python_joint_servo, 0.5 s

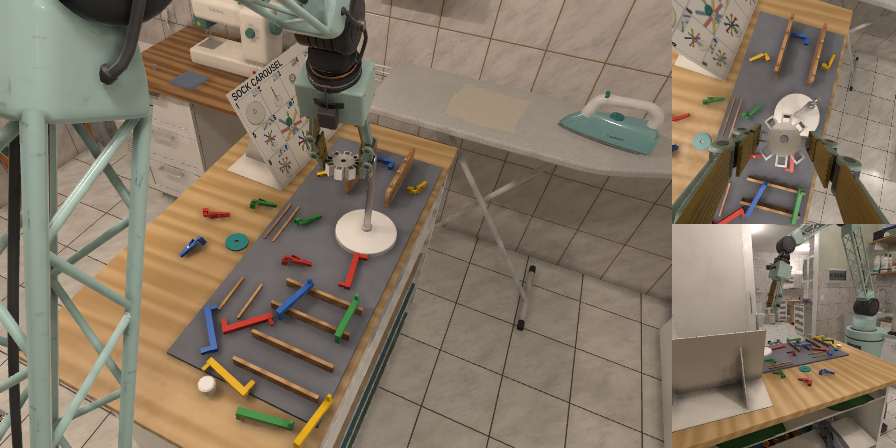R joints 7 22 101 -1 41 -3, 818 -94 1130, 27 -4 -96, -6 -100 2, 75. Torso joints 60. Base. Camera 70 -247 1726, 68 15 -72, 24 -97 3
arm.servo_j([0.116, 0.380, 1.768, -0.010, 0.716, -0.058])
arm.gripper.move(0.075)
torso.move(0.060)
base.move(0.000, 0.000, 0.000)

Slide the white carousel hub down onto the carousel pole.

arm.servo_j([0.143, 0.456, 1.643, -0.118, 0.699, 0.325])
arm.gripper.move(0.065)
